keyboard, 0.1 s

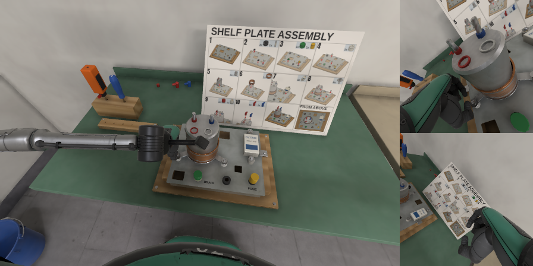R 384 147 272, 0 100 0, -21 0 98, 10, tips 18 29 107, 17 65 108, 6 44 74, -10 40 66, -22 39 59. L -84 468 297, 0 100 1, 0 1 -100, 3, tips 18 -33 107, 19 -60 108, 7 -43 74, -9 -40 66, -21 -39 59. Base. Head 8 48. Camera 558, -1 78 62, 100 1 0

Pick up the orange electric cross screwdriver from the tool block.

L> r3 x3 thumb 0 -1 0 index 0 2 0
